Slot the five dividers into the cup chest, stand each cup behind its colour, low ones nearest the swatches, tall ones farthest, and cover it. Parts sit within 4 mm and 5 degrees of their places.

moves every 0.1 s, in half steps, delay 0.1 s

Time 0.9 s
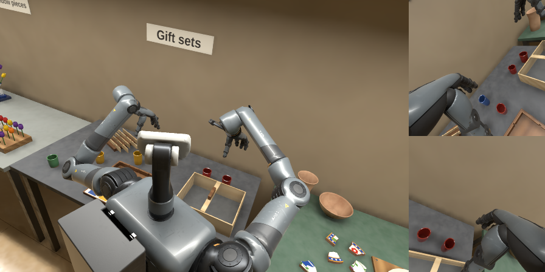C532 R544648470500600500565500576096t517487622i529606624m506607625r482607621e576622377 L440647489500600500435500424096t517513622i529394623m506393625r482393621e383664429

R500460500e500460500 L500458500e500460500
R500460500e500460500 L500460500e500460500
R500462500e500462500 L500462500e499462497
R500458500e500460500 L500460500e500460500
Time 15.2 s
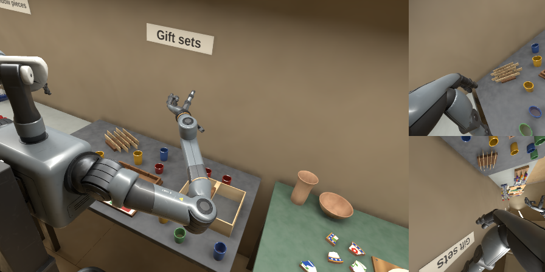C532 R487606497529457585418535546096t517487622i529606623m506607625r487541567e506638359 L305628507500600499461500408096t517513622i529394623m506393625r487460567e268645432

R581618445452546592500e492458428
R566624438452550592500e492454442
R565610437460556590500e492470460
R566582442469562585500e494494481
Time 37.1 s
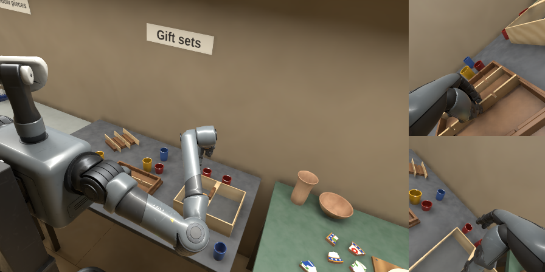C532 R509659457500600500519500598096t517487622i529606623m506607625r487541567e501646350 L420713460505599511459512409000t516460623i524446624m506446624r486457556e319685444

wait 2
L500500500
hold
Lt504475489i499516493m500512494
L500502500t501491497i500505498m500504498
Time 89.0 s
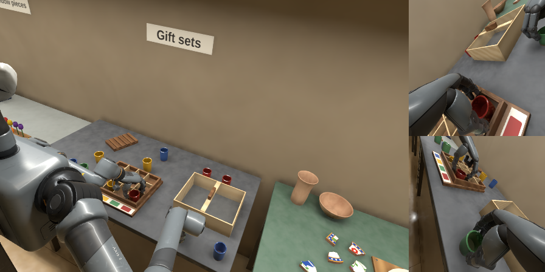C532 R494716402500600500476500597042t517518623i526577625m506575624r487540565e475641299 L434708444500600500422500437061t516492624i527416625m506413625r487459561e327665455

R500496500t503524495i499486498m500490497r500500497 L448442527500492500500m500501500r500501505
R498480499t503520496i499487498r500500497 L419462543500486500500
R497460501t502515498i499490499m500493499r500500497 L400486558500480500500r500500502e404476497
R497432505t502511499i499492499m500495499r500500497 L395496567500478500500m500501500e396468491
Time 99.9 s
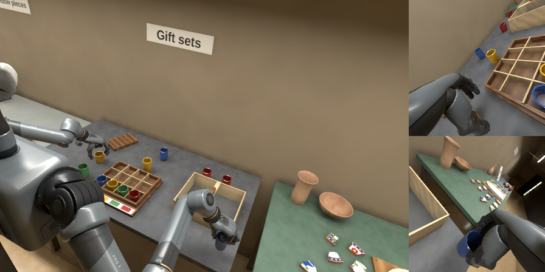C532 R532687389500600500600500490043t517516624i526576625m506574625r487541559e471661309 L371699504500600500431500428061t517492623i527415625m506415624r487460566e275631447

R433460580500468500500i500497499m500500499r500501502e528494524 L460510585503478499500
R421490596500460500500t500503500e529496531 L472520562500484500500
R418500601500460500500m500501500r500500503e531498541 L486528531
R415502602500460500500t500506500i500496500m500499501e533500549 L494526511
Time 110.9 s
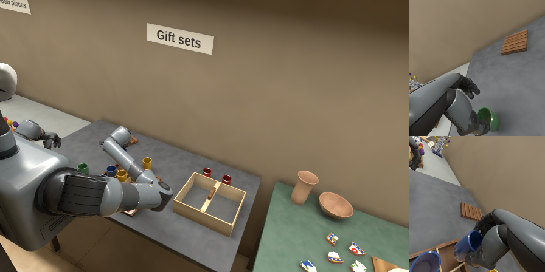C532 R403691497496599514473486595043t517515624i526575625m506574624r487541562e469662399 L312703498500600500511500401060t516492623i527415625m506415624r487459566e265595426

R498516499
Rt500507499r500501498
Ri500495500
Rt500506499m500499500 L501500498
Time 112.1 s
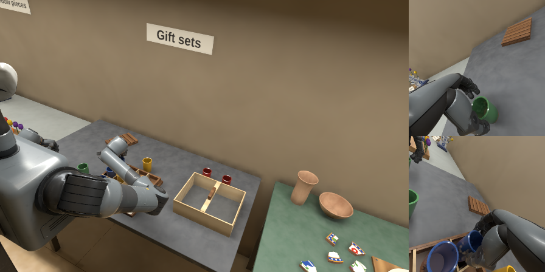C532 R402704497501599512472489595043t517515624i526575625m506574624r487541562e466666398 L310713496500600500512500401060t516492623i527415625m506415624r487459566e262605427

Rt501507499
Ri500495500m500499500 L500500500
Rr500500499
R501502498t501504500i500497500m500499500 Lt500494500i500504500m500505500
Rt500501500i500499500m500500499r500500501 Li499510500
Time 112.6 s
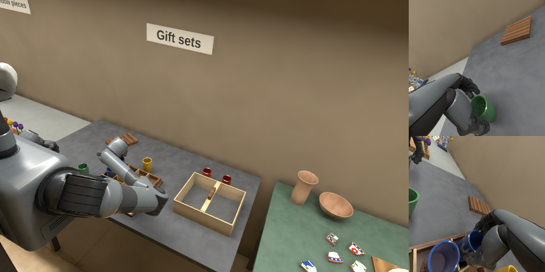C532 R402705497501599512472488595043t517515623i526575625m506574624r487542560e466666397 L310714496500600500512500401059t516491623i527416625m506416624r487459566e262606427

Rt500499500i500501500m500501500r500500501 L500502500i500505500m500505500
Rt500498500i500501500m500502500 Lt500496500i500505500m500505500
Rt500497500i500502499m500502500 Lt500496500m500504500
Rt500497500i500503500m500503500 Lt500496500m500503500
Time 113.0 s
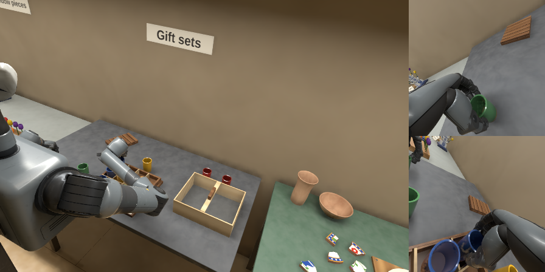C532 R402705496501599512472489595046t517514624i526577625m506576624r487542560e466666397 L310714496500600500512500401047t516486623i526423625m506422624r487459566e262606427

R502490501t500494500i501508500m500508500r500499502 Lt501490499i500506499m500504499
R504474502t500496500m500508500r500499504 Lt502477496i499513498m500510497r500500497
R521460502500502500500r500499505 Lt503471493i499516497m500513496
R555458502497508501500 Lt502476495i499513497m500510497r500500497
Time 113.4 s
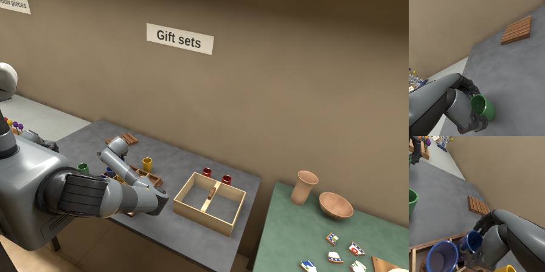C532 R404700497501599512473489596059t516509624i527584625m506584624r487540564e467664398 L310714496500600500512500401042t516482623i526424625m506425624r487459564e262606427

R591466502497516501500r500500502 L500488500t502480496i499513498m500510498r500500497
R618482503497520501500r500500501e548482469 L501470498t502485498i499510499m500508499
R630496502496522503500e548480464 L503442499t501489498i499508499m500506499r500500497
R633502504496522503500 L504412500t501492499i500506499m500504499r500500497
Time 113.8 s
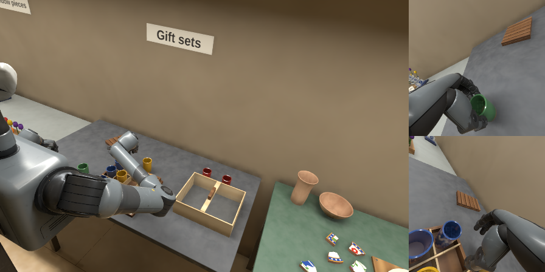C532 R428696497501600510487491599060t516508624i527585625m506585624r487540566e477661391 L310708496500600500512500401042t516483624i526424625m506425625r487459561e264599427

R633502504497522501500 L523402503500504500500t501494499i500505499m500503499
R631500503497522501500 L563416508500516500500t501495500i500504500m500502500r500499498
R631502503495522502500 L599444509500524500500t501495500i500503500m500501500r500499500
R630502507496522500500 L621474502499528502500r500499501
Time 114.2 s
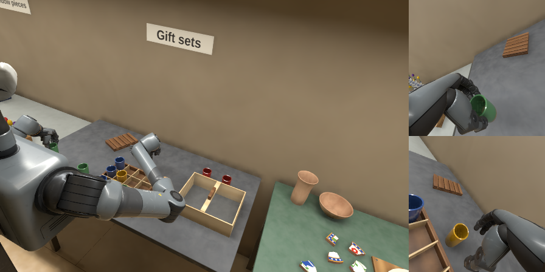C532 R453696498501600507501493600060t516508624i527585625m506585624r487540566e484657385 L319692497500600500504500400044t517485624i526424625m506425625r487459558e267588425

R630502507497522501500 L633492492499530502500
R630502507497522501500e522474493 L635498483498528499500t500495499r500500502e487658547
R633500504496522500500 L636498474500528500500t500496499e516648556
R633498504497522501500 L639498467500532500500r500501502e538628561
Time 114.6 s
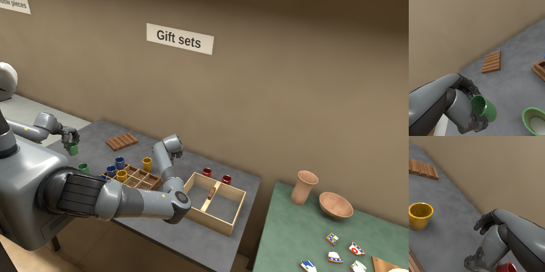C532 R481696499501600504517496598060t516508624i527585625m506585624r487540566e488652383 L348689495500600500483500402044t517485624i526424625m506425625r487458560e265619435

R631502503497522501500 L638498461500536500500t501494499i500504499m500502499e556608561
R629502504497522501500 L635496458500536500500t501492499i500505499m500503499r500500499e568588560
R618508503497520501500 L631498451501536498500t501491499r500499498e576572558
R599518504497516501500 L625498446501534498500t501489499i500506499m500504499r500500497
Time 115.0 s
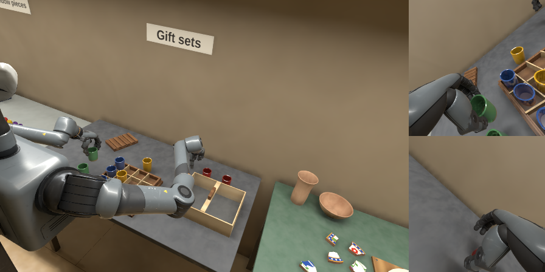C532 R510697500500600501533499594060t516508624i527585625m506585624r487540566e488647387 L377688486499600500457500410044t517485623i526424625m506425624r487459561e279640448

R569530502498512499500 L622498444500532500500r500499497
R533534501 L619496445498532499500
R509530500 L616496446498534499500
R500516500 L615496452500534500500e597518535
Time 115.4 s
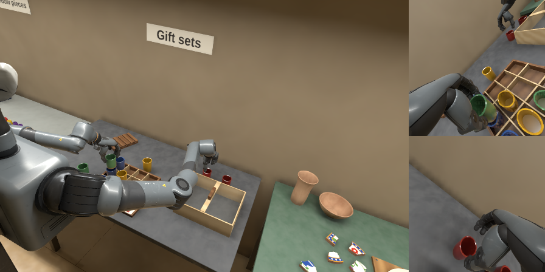C532 R523703500500600500540500592060t516508624i527585625m506585624r487540566e486648392 L404688474500600500436500423043t517484623i526424625m506425624r486458557e300650458

L604508460500530500500t500491499r500500499e590512527
R498500499 L584530469501522498500e570516512
L555544481499512497500
L523542494499504497500i500505499
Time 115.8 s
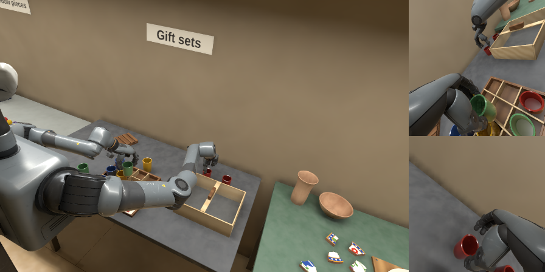C532 R523705500500600500540500592060t516508624i527585625m506585624r487540566e486648392 L425692466499600501422500437043t516484623i526424625m506425624r486458556e316653461

L503532499
L497516501
hold
Lt501490499i500506499
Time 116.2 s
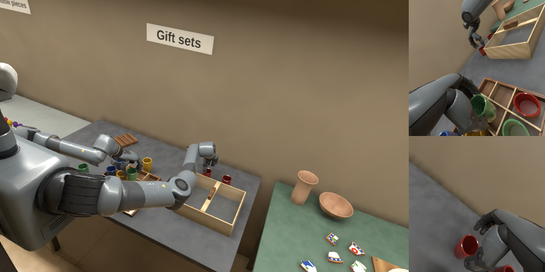C532 R522704500500600500540499592060t516508624i527585625m506585624r487540566e486648392 L426697466500600500422500438043t516484623i526424624m506425624r486458556e316655460

Lt501489499
R502506501 L498508499
R503518504499500502500 L498524499
R503526504 L498538499
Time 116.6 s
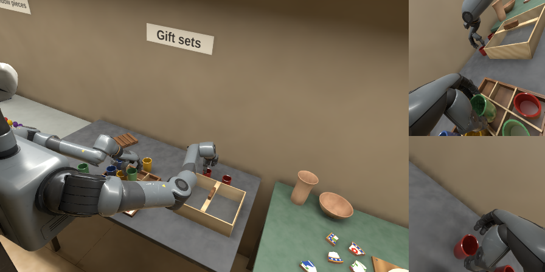C532 R523706500500600500540500592060t516508624i527585625m506585624r487540566e485648393 L426699466500600500422500438043t516484623i526424624m506425624r486458556e316656459

R501528503 L498546499t501490499
R500524500 L500544500t501491499
R501512498 L500532500
L498518499
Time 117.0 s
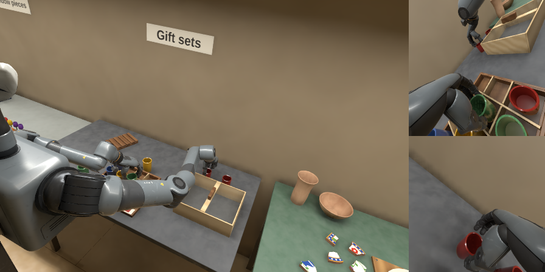C532 R523711501499600500540500592060t516508624i527585625m506585624r487540566e483649395 L426708466500600500422500438043t516484623i526424624m506425624r486458556e316660457

L498506499
hold
hold
R500502500t500505500i500495500m500495500 Lt501495500i500503500m500502500
R500502500 L498504499t500499500i500501500m500501500
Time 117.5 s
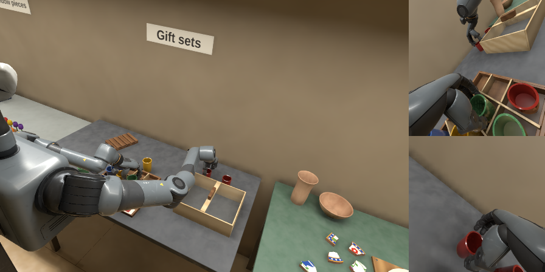C532 R523711500499600500540500592060t516508624i527584625m506585624r487540566e483649395 L426709465501600500422501438043t516484623i526425624m506425624r486458556e316660457

Rt500505500i500495500m500495500 Lt500501500i500499500m500499500
Rt500504500i500495500m500495500 Lt500501500i500498500m500498500
Rt500504500m500496500 Lt500502500i500498500m500498500
Rt500504500i500497500m500497500 L500496500t500503500i500497500m500497500
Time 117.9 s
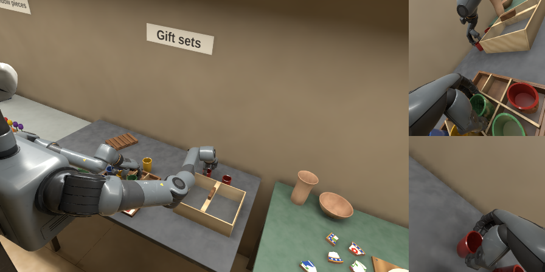C532 R523711500499600500540500592046t516514624i526577625m506577624r487540566e483650395 L426710465500600500422500438047t516486624i526422625m506423624r486458556e316660457

Rt501505500i500497500 L500482500t500506500i501493500m500492500r500501503
R500500500t502518497i499490498m500493498r500500498 L500462500t501505500r500501505
Rt503530492i499484496m500487496r500500497 L500436500r500500506e503470520
R500496500t502526494i499486497m500489497 L496416503r500501506
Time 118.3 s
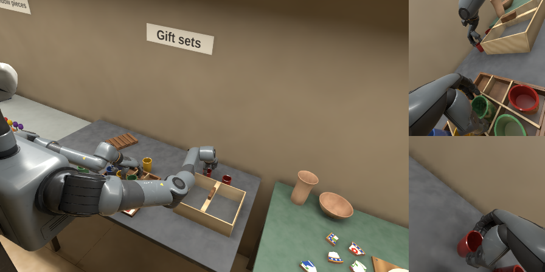C532 R523711500499600500540500592041t517518623i526576625m506574624r487540565e483650395 L426704465500600500422500438059t516491624i527416625m506416624r487459560e316657459

R500482500t502521496m500490498r500500497 L476406515500498500500r500501505
R500460500t502516497i499489499m500493499r500500497 L451412529499496502500
R498434499t502511498i499491499m500495499 L423442548499492502500
R494414499t502507499i499494499m500497499r500500497 L405476561500490500500r500500501
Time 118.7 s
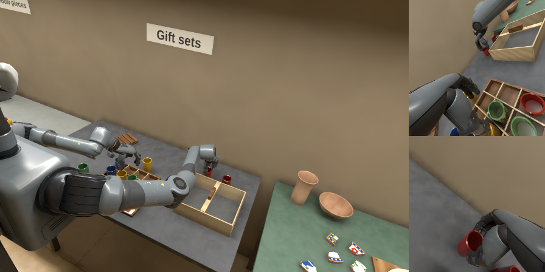C532 R523704500499600500540500592041t516518623i526576625m506574624r487540561e485647393 L416685472500600500424500435060t517492624i527416625m506415624r487459566e307649461

R476404490500498500500t501506500m500498500 L395496567500490500500e401462473
R451410477500494500500t501505500i500495500m500499500r500501498 L394498569500490500500e406454469
R424444460500488500500t501504500i500496500 L396498565500488500500e415452465
R400478450499482502500r500501501 L399498564500488500500
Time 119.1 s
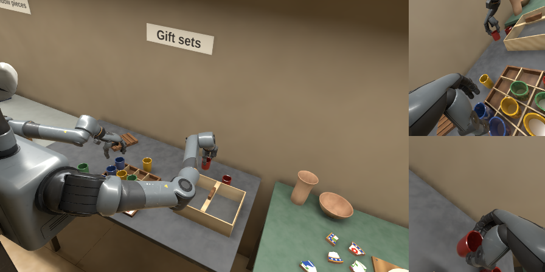C532 R513686496500600501535499593043t517516624i526576625m506574624r487541559e492645384 L394684487500600500430500429060t517492624i527416625m506415624r487459566e286639455

R390498447499480502500t500504499i500497499m500500501r500500502e519508438 L398498566500490500500
R388504446499480502500t500503499m500501500r500500503e515506445 L397498568499490502500
R387504448499480502500 L396498570499488502500
R387506448499480502500t501505500i500496500m500499500r500500502 L397498568500488500500
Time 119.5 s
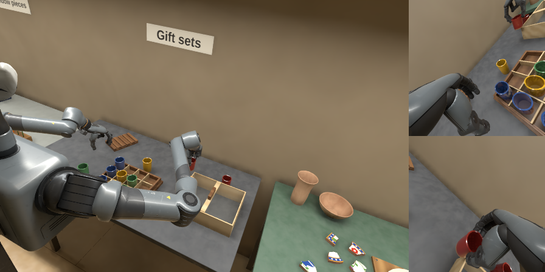C532 R492686486500600501523499597044t516515623i526576625m506575625r487541561e495647371 L374684500500600500434500424060t517492624i527416625m506415624r487459566e273627446

R388504446499480502500t501510499i500494499m500496499r500500499 L398496566500490500500
R388504446499480502500t501514498i499492499m500494498r500500498 L399496564500490500500
R388504446497480501500t501512499m500495499r500500497 L409498558500490500500
R387506448497480501500t501510499i499493499m500497499r500501497 L422498550502492501500
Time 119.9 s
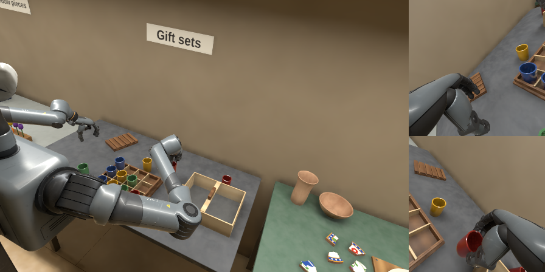C532 R468686475500600501509499600042t516517623i526576625m506574624r487541560e495649364 L352684514500600500441500420060t517492624i527416625m506415624r487459566e268617439

R394506452499478502500t501509499i500494499 L445500537502494501500
R404510455499478502500t501507500i500495500m500498500r500501498 L466498523500496500500
R423526462499486502500t501506500i500496500m500499500r500500499 L484498510
R446542474t501505500r500500501
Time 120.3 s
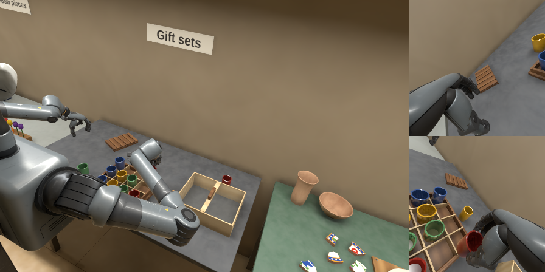C532 R446688464500600500494500600042t516516624i526576625m506574624r487542557e493654362 L342684521500600500444500417060t517492624i527416625m506415624r487459566e267614438

R471544487t501504500m500499500r500499502
R491536495t501503500i500497500r500499503e496508495
R500520500m500501500r500499503e499500497
Rt500503500r500499503
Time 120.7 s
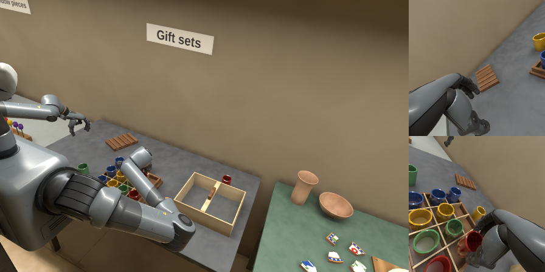C532 R441697462500600500493500600043t517515624i526576625m506574625r487541560e491657361 L342683521500600500444500417060t517492624i527416625m506415624r487459566e267614438

Rr500500503 L500500500
Rt500502499
R500502500i500498499r500500502
R503514499
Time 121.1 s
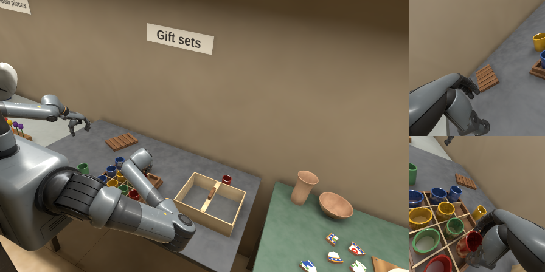C532 R441697462500600500493500600044t516515624i526576625m506575625r487541563e491657361 L342684521500600500444500417060t517492624i527416625m506415624r487459566e267614438

R504528500t501505500i500497500m500498500
R504538500t501509499i500495499m500497499r500500499
R502540501t501513499i499492499m500495499r500500497
R500532500
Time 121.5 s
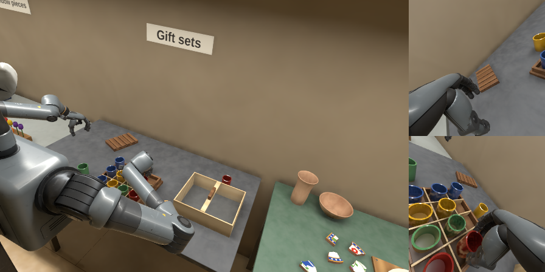C532 R442704462500600500493500600043t516516623i526576625m506574624r487541563e490659360 L342684521500600500444500417060t517492624i527416625m506415624r487459566e267614438

R500520500t501511499i500493499r500500497
R500508500t501508499i500495499m500498499r500500497
Rt501506499
Rt501504500i500496500m500499500r500501499
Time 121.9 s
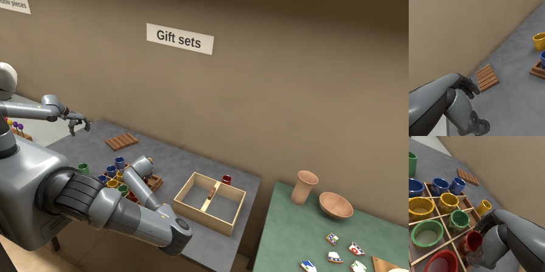C532 R442707462500600500493500600042t516517624i526576625m506574624r487541559e489660359 L342683521500600500444500417060t517492624i527416625m506415624r487459566e267614438

Rm500499500r500501501
Rt501504500i500497500 L503500499
Rt500502500i500499500r500499500 L518502496
Rt500500499i500501500m500501500r500499499 L539506494
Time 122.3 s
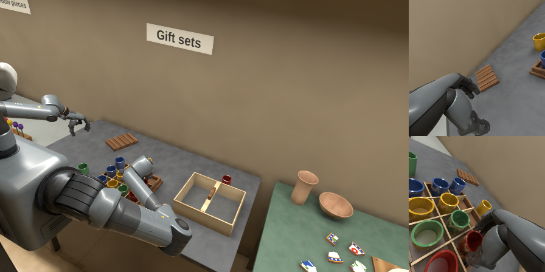C532 R442707462500600500493500600043t516516624i526576625m506574624r487542560e489660359 L342684521500600500444500417060t517492624i527416625m506415624r487459566e267615438

Rt500499500i500501500 L568510490
Rt500498500i500502500m500502500 L592514487500502500500e532558539
R500502500t500497500i500503500m500503500 L610516483e547562549
R500498500t500495500i501506500m500507500r500500501 L623516481502504501500
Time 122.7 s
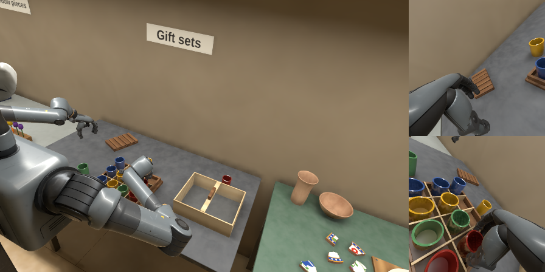C532 R442708462500600500493500600047t516514624i526579625m506577624r487541559e489661359 L362686518500600500443500418060t517492624i527416625m506415624r487459566e274627447

R500484500t500494500i501506500m500508500r500500504 L627518478
R506466501r500499506 L627518478500502500500
R529450506500502500500t501498500r500500506 L626518480500502500500
R554446510500510500500 L626516480500504500500
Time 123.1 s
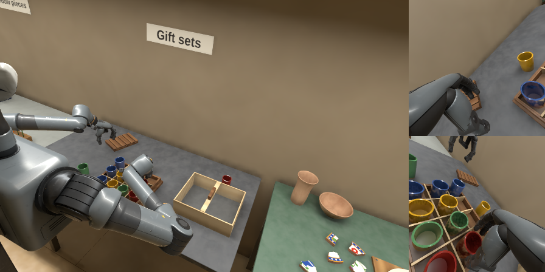C532 R443703462500600500493500600059t516508624i527584625m506584624r487540564e491657359 L386690514500600500441500419060t517492624i527416625m506415624r487459566e292641457

R584462517500528500500r500500502 L628516479e600536534
R608484522500544500500 L627518478501504498500e602528529
R619498524500546500500m500501500 L626518480e606522522
R618500525500542500500 L620518481503502499500
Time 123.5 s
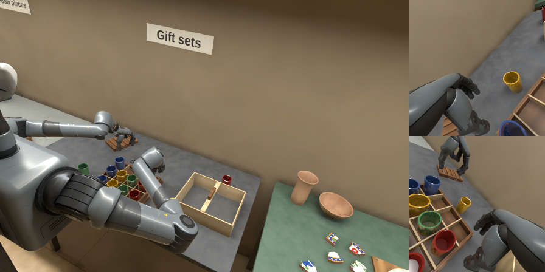C532 R462696466499600500517500599060t517508624i527584625m506584624r487540566e493654358 L413694509499600499439499421060t517492624i527416625m506415624r487459566e315648464

R618500525500542500500 L608518484503502499500
R619500524499542497500e504490513 L589522485
R618500525499540497500 L555526490501502498500
R618498525501540498500 L524528497
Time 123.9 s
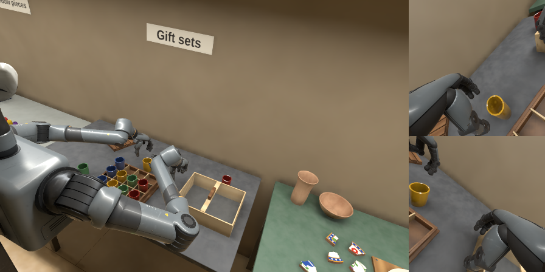C532 R489696471499600500546501589060t517508624i527584625m506585624r487540566e494652361 L435698506499600500438500421060t517492624i527416625m506415624r487459566e333650464

R616500524501540498500 L506520501
R616500524501540498500
R618500525501540498500
R618498525499540497500
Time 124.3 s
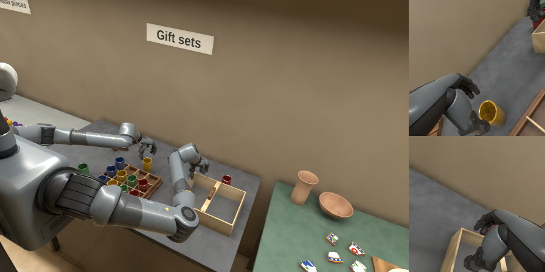C532 R514696477499600500571501571060t517508624i527584625m506585624r487540566e493652370 L437701506500600500438500422060t517492624i527416625m506415624r487459566e334651463

R618500525499540497500
R613500525501540498500
R599504522502536496500
R580510519500530496500
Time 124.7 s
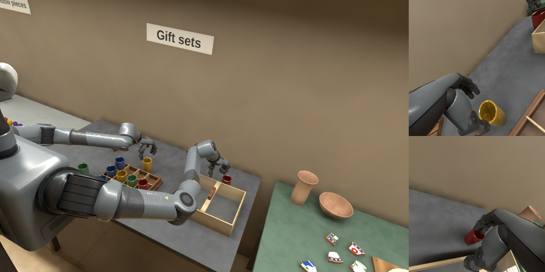C532 R539696482498600500588501547060t517508624i527584625m506585624r487540566e489649385 L437701506500600500438500422060t517492624i527416625m506415624r487459566e333651463

R551518511499518497500
R524522506
R508516502
hold
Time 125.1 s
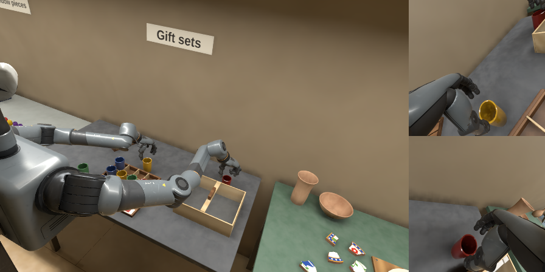C532 R549701484499600500593501537060t517508624i527584625m506585624r487540566e485647394 L437701506500600500438500422060t517492624i527416625m506415624r487459566e333651463

hold
hold
L501510494
L501520489
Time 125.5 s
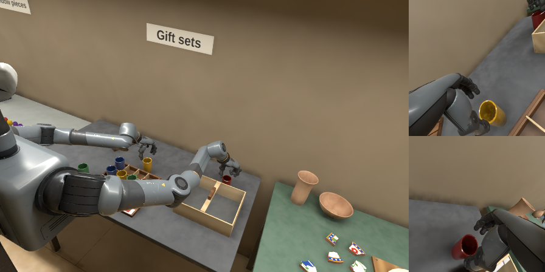C532 R549701484500600500593500537060t517508624i527584625m506585624r487540566e485647394 L437701506500600501438500422060t517492624i527416625m506415624r487459566e334652463

L500528491
L502530496
L501530498
L500524500
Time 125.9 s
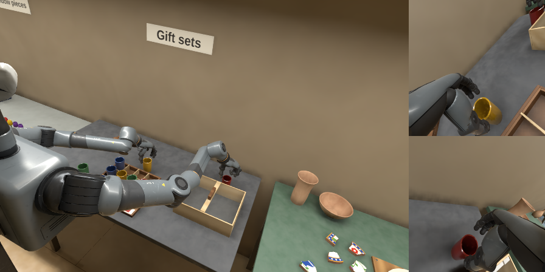C532 R549701484500600500593500537060t517508624i527584625m506585624r487540566e485647394 L437708504500600500438500422060t517492624i527416625m506415624r487459566e334655461

L499512502
hold
L498500499
hold
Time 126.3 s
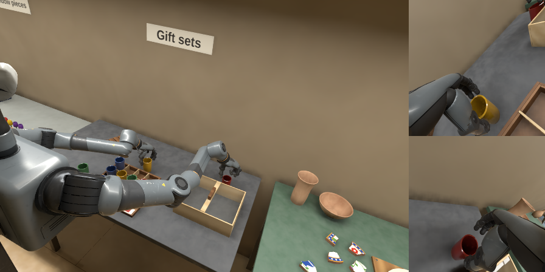C532 R549701484500600500593500537060t517508624i527584625m506585624r487540566e485647394 L437710504500600500438500422060t517492624i527416625m506415624r487459566e334655461

hold
L500500500
Lt500495500i499505500m500505500
hold
Lt500495500i499505500m500505500
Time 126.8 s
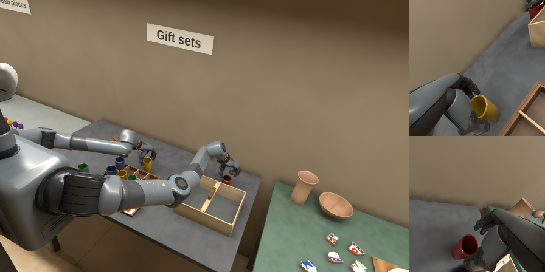C532 R549701484500600500593500537060t517508624i527584625m506585624r487540566e485647394 L437710504500600500438500422052t517488624i527420625m506419624r487459566e334655461

Lt500496500i500505500m500505500
Lt500496500m500505500
Lt500496500m500503500
hold
